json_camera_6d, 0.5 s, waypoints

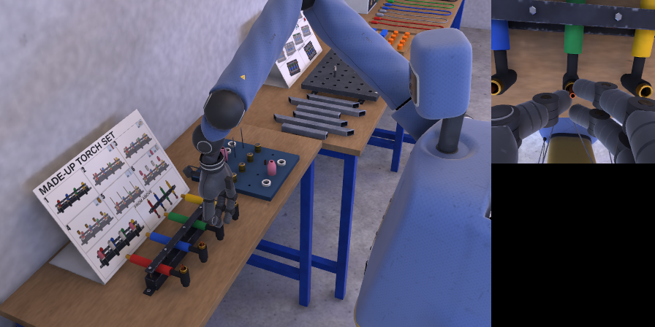R -67 144 1390, 8 77 63, 44 -59 67, 0, tips 0 -13 176, 15 9 177, -15 6 176. Base. Camera 998, -5 -81 -58
{"arm": {"position": [-0.067, 0.144, 1.390], "rotation": [-0.893, -0.227, 0.388, 0.443, -0.591, 0.674], "gripper": 0.000, "thumb": [0.000, -0.013, 0.176], "index": [0.015, 0.009, 0.177], "middle": [-0.015, 0.006, 0.176]}, "base": [0.000, 0.000, 0.000]}

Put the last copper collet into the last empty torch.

{"arm": {"position": [-0.067, 0.134, 1.383], "rotation": [-0.893, -0.226, 0.388, 0.443, -0.590, 0.675], "gripper": 0.012, "thumb": [0.000, -0.018, 0.176], "index": [0.015, 0.016, 0.177], "middle": [-0.015, 0.016, 0.177]}, "base": [0.000, 0.000, 0.000]}
